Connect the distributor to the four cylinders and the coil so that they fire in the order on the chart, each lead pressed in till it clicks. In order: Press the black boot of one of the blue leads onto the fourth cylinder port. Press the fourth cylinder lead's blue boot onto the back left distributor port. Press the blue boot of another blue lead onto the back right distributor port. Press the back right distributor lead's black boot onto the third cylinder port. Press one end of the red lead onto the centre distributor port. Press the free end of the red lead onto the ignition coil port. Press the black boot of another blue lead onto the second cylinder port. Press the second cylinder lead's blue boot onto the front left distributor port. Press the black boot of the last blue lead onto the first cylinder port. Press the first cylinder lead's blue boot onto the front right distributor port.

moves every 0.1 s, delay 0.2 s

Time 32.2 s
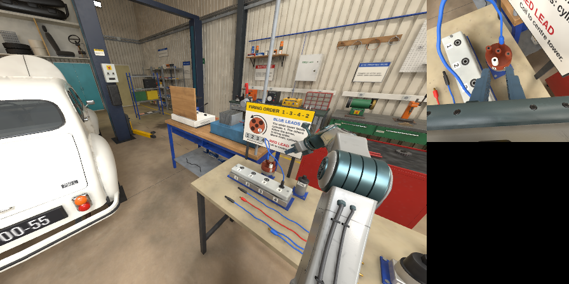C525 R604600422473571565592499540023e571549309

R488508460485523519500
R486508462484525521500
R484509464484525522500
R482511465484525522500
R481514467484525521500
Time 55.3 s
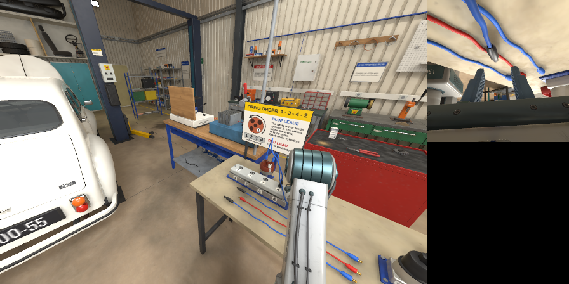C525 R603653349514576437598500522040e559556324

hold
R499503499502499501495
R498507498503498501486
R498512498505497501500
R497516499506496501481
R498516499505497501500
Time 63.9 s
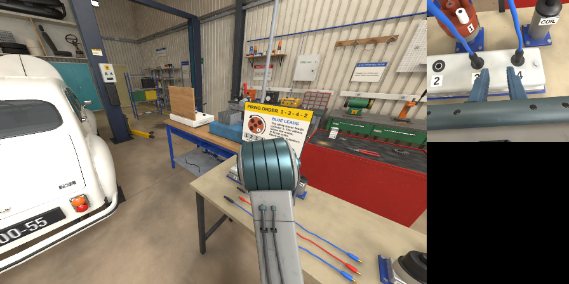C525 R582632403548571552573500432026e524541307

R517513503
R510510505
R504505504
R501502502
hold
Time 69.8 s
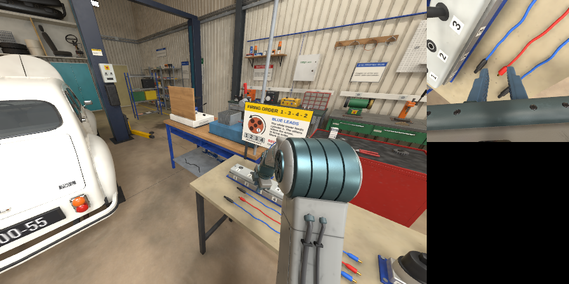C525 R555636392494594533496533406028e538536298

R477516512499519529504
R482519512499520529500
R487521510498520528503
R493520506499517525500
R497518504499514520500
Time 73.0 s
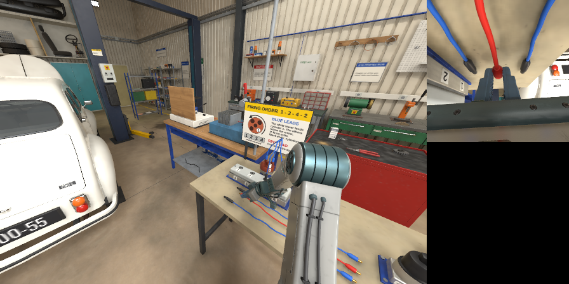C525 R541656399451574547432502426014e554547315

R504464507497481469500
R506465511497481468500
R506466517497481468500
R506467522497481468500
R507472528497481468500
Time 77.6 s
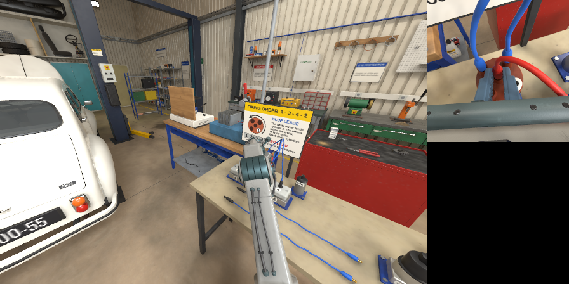C525 R591630448561569539554500416014e532572342

hold
R500499500
R500499500501500500514
R500500500501500500509
hold
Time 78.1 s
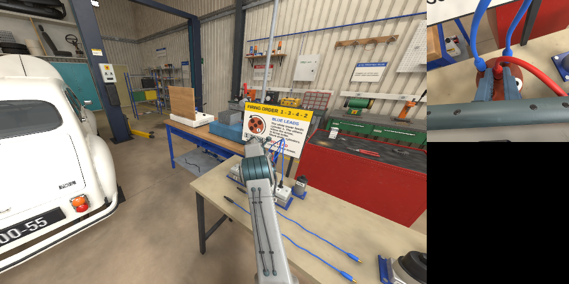C525 R591630448560570538554500416014e533572342

hold
hold
hold
hold
hold
R500499499
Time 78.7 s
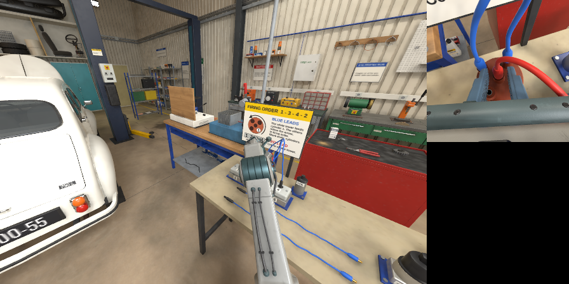C525 R591630448560570539554500416023e533572342

R496494497
R491488494
R483483489
R476482485
R466485479
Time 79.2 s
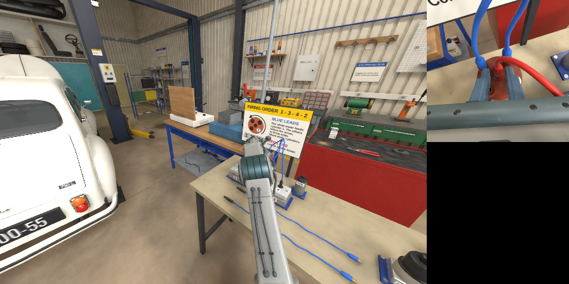C525 R589627447560570539554500416023e532569340

R460489474
R457493472499500500500
R459495473
R465497477
R472497482
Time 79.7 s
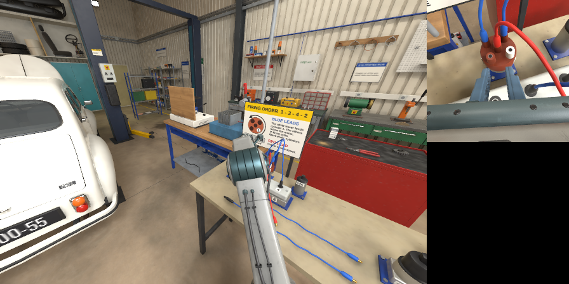C525 R571620436560570539554500416023e520558329

R485498490
R495500496
hold
R500500500
hold
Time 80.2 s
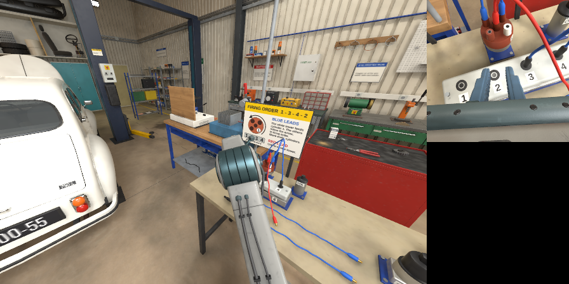C525 R559619428560570539554500416023e514553322

hold
R495497494
R490493485
R486489474499499501500
R486490465495497503500
R490493456487492507500
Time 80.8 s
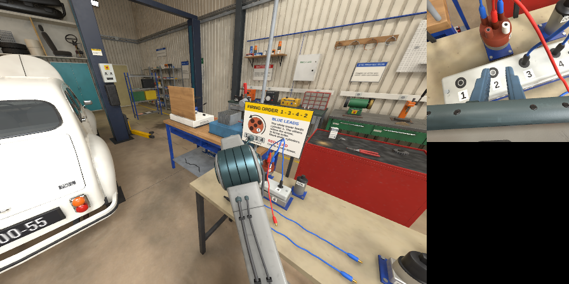C525 R558619426560570538554500416023e513551319

R494498449479487511500
R501503447475484514500
R506508447474483514500
R512514450474483514500
R517520453474484515504
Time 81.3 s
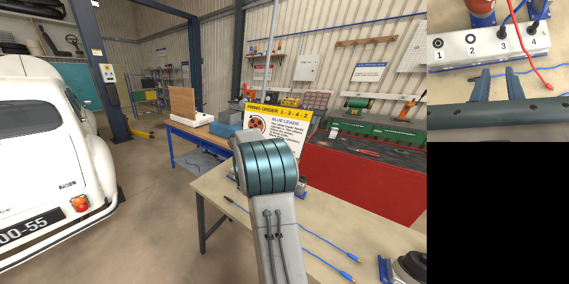C525 R553616403544586527568488428023e523539303

R522526458474484515500
R524530461474484515505
R525531465474484515500
R526532467474484514505
R526534470474483514500
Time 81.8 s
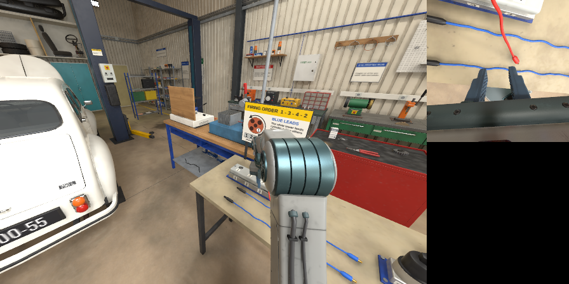C525 R562627379516598493589482459032e534538302

R523536473475484514503
R518534480478486512500
R511530487482489509500
R505524494489493506500
R502519498495497503500
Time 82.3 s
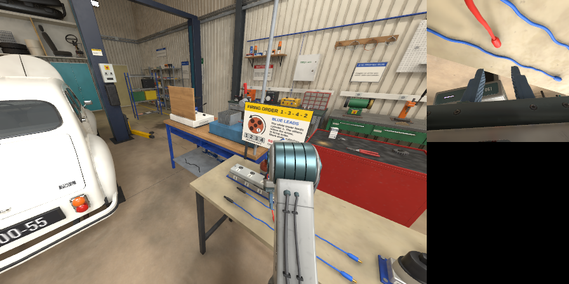C525 R574644364500588453600496491040e544550321

R501510499
R500504500
hold
hold
R499501500503498500497
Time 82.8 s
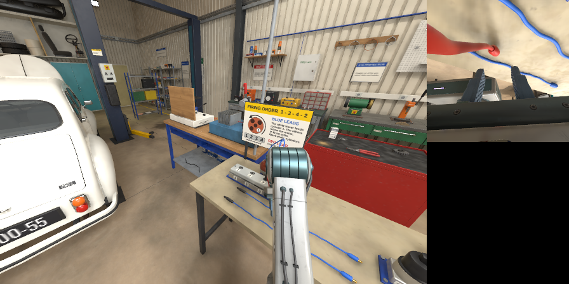C525 R575653362498583444600501498040e547556328

R499503500506497500493
R499506499510496500500
R499509499513495500494
R499510500516493500500
R499511501517493501494
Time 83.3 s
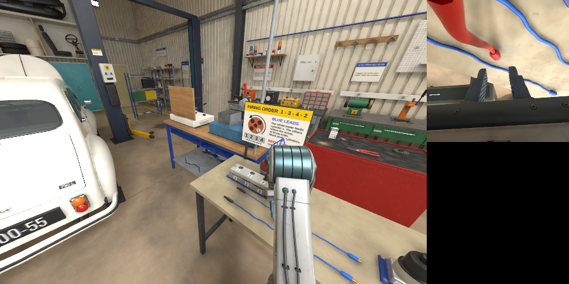C525 R575654362500587450600501502033e546553325

R499512503513495501500
R499513503507497500500
R499510504
R499507503
hold
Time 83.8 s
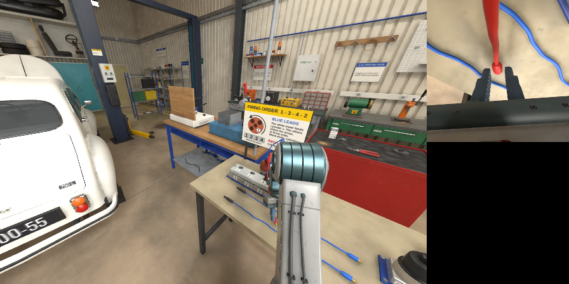C525 R575660363504596472599500512021e546547317

R500501501500500500479
R500500500
hold
hold
hold
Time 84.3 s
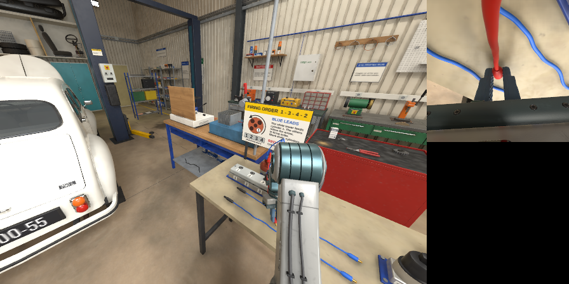C525 R574662364504596472599499512014e546548319

hold
R500490497
R501479496501501500500
R504466497505503499500
R507457501510505499500
R512446509517508498500
R518440518522510496500
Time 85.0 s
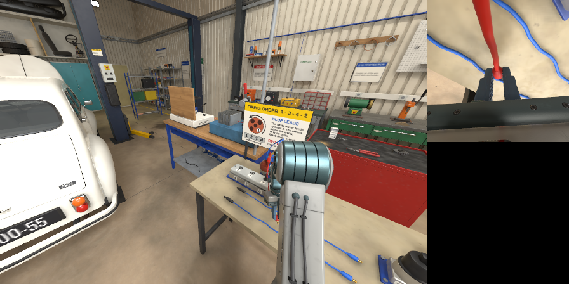C525 R575656363504596473599499511014e545544313

R529445529524511496500
R538454538524512496500
R546465546524512496500
R549473549525511496500
R552480550525511496500
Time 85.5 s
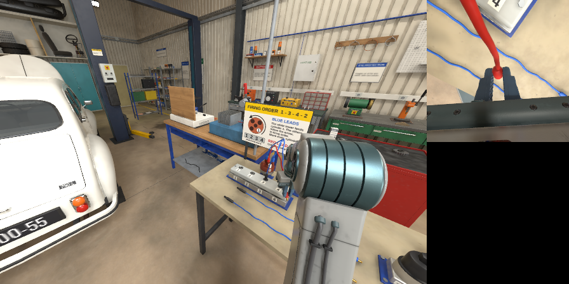C525 R587627374509599511599492491014e545536295

R554483551525512496500
R555488551526512496500
R553493550525511495500
R545504541520509496500
R533515530515507497500
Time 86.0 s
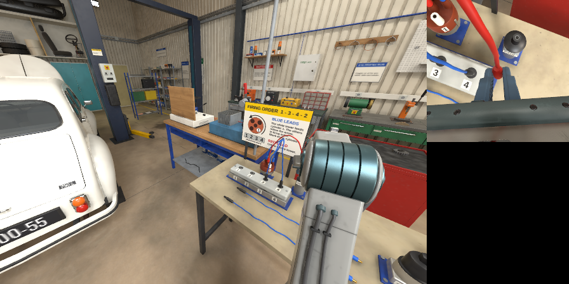C525 R614616400522585549594495467014e553540302

R518521516509504499500
R506520506
R499513501
hold
R499502500
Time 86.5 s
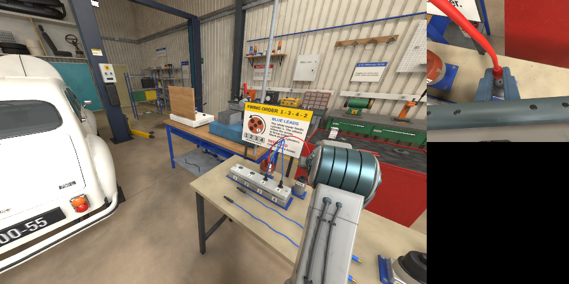C525 R629621413531571564590500457014e563547309

hold
hold
hold
R499500500
hold
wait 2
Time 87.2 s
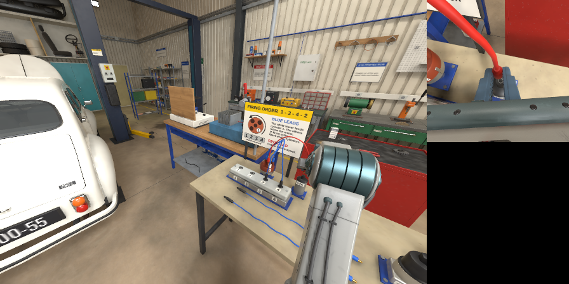C525 R629623413531571564590500457014e563547310

R500503498
R501507496
R501508496500501500500
R501507498
R500507500
R500508500
